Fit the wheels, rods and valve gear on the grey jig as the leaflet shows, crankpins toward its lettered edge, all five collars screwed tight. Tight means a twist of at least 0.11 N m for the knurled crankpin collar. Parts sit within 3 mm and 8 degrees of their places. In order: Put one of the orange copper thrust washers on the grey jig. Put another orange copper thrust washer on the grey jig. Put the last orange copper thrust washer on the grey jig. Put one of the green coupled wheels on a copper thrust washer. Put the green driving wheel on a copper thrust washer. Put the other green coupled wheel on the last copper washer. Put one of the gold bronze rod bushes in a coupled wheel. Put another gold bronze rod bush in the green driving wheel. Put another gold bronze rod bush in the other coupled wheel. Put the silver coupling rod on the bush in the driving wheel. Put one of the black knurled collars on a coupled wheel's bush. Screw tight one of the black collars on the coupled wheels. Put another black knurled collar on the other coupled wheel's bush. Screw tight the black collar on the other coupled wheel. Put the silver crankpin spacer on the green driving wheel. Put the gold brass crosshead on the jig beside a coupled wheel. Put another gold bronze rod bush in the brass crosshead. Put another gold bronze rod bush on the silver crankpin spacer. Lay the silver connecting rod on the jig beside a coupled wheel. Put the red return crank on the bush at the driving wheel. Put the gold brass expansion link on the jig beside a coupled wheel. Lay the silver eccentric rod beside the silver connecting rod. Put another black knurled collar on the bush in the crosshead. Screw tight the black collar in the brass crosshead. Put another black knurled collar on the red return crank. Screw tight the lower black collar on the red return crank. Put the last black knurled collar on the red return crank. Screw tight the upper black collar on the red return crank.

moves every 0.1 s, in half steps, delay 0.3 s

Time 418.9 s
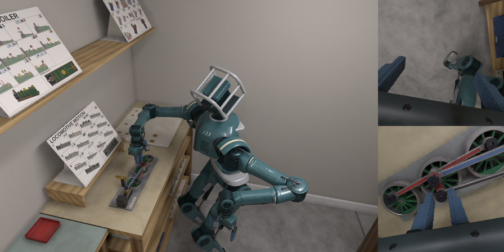C532 R433752552499600499459499409023e442711625 L543769448500600500429500570110e617705454

R500500500500390500500
R500500500500392500500
R500498500500390500500
R500498500500390500500
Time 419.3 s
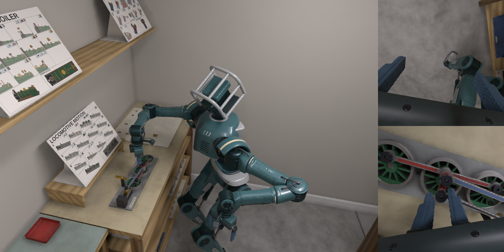C532 R433752552499600499536499407023e442710625 L543769448500600500429500570110e617705454

R500500500500390500500
R500502500500390500500
R500500500500390500500
R500500500502390501500
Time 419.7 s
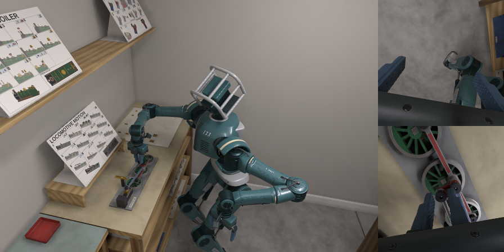C532 R433752552499600499592500460023e442710625 L543769448500600500429500570110e617705454

R500500500502390501500e499488502
R500500500500390500500
R499500502500390500500
R500500500500390500500
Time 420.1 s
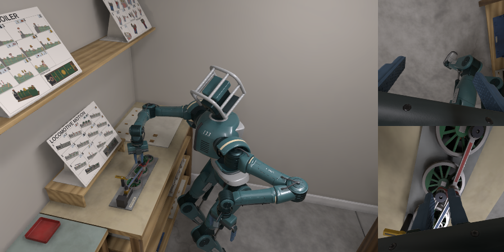C532 R433752551499600500588501547023e442708625 L543769448500600500429500570110e617705454

R500500500500390500500
R500500500500390500500
R500500500500390500500
R500500500502390501500
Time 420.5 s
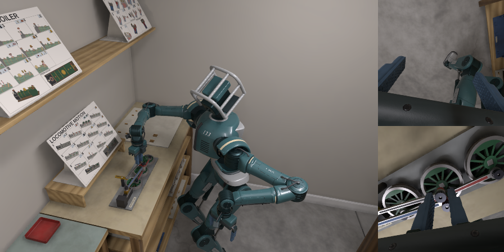C532 R433752552499600499529501596023e442708626 L543769448500600500429500570110e617705454

R500500500502390501500
R500500500500390500500
R500500500501390498500
R500500500502398501488
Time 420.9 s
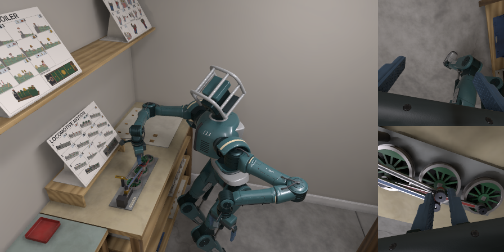C532 R433752552499600499461500592023e442708626 L543769448500600500429500570110e617705454

R500500500502430501500
R500500500500466500500
R500500500
hold
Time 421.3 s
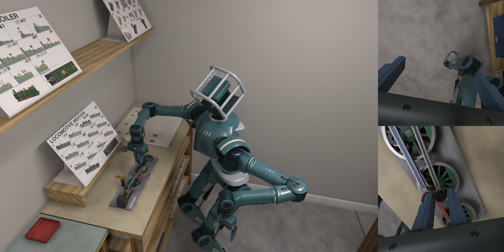C532 R433752552499600499408499538018e442708626 L543769448500600500429500570110e617705454

hold
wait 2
R500500500500544500500
R500500500500590500500
R500500500500610500500
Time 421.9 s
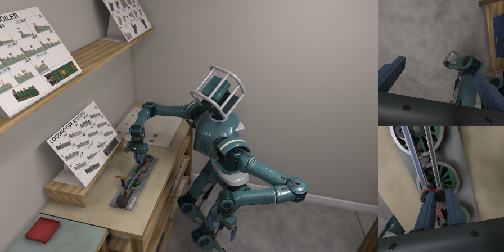C532 R433752552499600499406499534017e442708626 L543769448500600500429500570110e617705454

R500500500498612499500
R500500500498612499500
R500500500500610500500e500498500
R500500500500610500500
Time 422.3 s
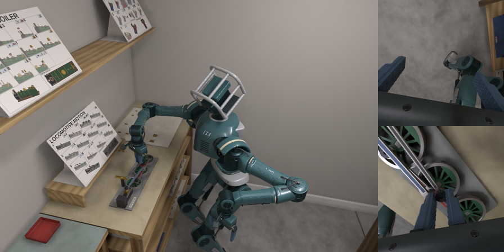C532 R433752552499600500442500581017e442708625 L543769448500600500429500570110e617705454

R500500500500614500500
R500500500498612501500
R500500500499612502500
R500500500500612500500
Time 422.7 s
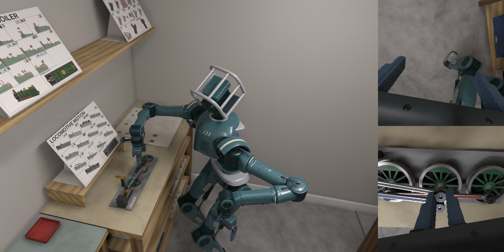C532 R433752552499600500508500600017e442708625 L543769448500600500429500570110e617705454

R500500500500610500500
R499500502500610500500
R499500502499612502500e500498500
R499500502499614502500
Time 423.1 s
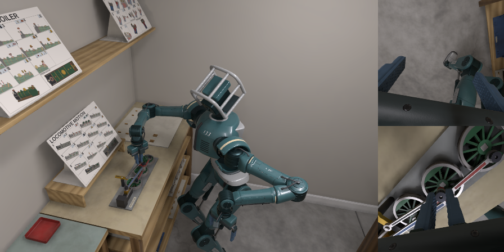C532 R433752552499600500583501555017e442709625 L543769448500600500429500570110e617705454

R500500500500612500500
R500500500500612500500
R500500500500612500500
R500500500500610500500
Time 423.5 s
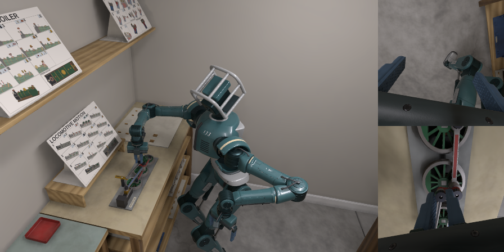C532 R433752552499600499599501488017e442709625 L543769448500600500429500570110e617705454

R500500500500612500500e499494502
R500500500500612500500
R500500500500612500500
R500498500500610500500
